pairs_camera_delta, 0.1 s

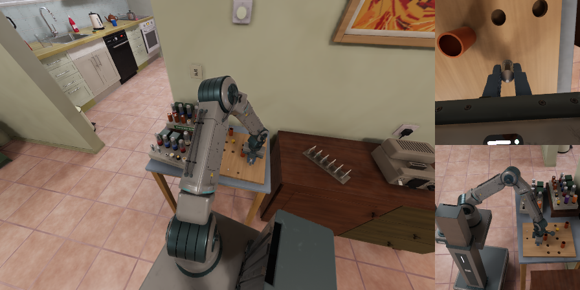R 192 92 900, 0 68 73, 94 26 -24, 18. Base. Head -67 47. Camera 772, 0 -68 -73

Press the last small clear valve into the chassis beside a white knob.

position x=-6 y=-17 z=-17 rotation rx=+0.0 ry=+0.1 rz=-0.1 grip=-18 | base forward=+0 left=+0 turn_left=+0.0 | head pan=+0.1 tilt=+0.0
